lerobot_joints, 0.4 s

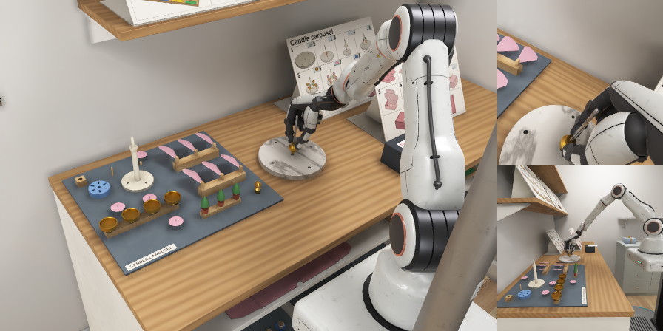R joints 34 38 96 52 34 -86, 673 -265 68, 2 17 -98, 100 -7 1, 2, tips 30 51 177, 31 85 177, 9 62 106, -14 57 97, -31 56 87. Torso joints 585. Base. Camera -215 617 898, 63 -49 -60, -59 -80 4
{"j1.pos": 34.2, "j2.pos": 38.0, "j3.pos": 96.3, "j4.pos": 52.4, "j5.pos": 34.0, "j6.pos": -86.4, "grip.pos": 1, "thumb_x.pos": 30.0, "thumb_y.pos": 50.5, "thumb_z.pos": 177.3, "index_x.pos": 30.7, "index_y.pos": 84.7, "index_z.pos": 176.5, "middle_x.pos": 8.5, "middle_y.pos": 62.3, "middle_z.pos": 105.7, "ring_x.pos": -13.7, "ring_y.pos": 57.3, "ring_z.pos": 97.3, "little_x.pos": -30.7, "little_y.pos": 55.6, "little_z.pos": 86.7, "t1.pos": 584.7, "forward.pos": 0.0, "left.pos": 0.0, "turn_left.pos": 0.0}

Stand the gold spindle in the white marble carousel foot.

{"j1.pos": 34.2, "j2.pos": 38.5, "j3.pos": 97.3, "j4.pos": 57.0, "j5.pos": 33.2, "j6.pos": -91.3, "grip.pos": 0, "thumb_x.pos": 31.0, "thumb_y.pos": 58.9, "thumb_z.pos": 175.1, "index_x.pos": 30.6, "index_y.pos": 78.8, "index_z.pos": 174.4, "middle_x.pos": 8.5, "middle_y.pos": 62.3, "middle_z.pos": 105.6, "ring_x.pos": -13.7, "ring_y.pos": 57.3, "ring_z.pos": 97.2, "little_x.pos": -31.2, "little_y.pos": 55.7, "little_z.pos": 86.1, "t1.pos": 584.7, "forward.pos": 0.0, "left.pos": 0.0, "turn_left.pos": 0.0}
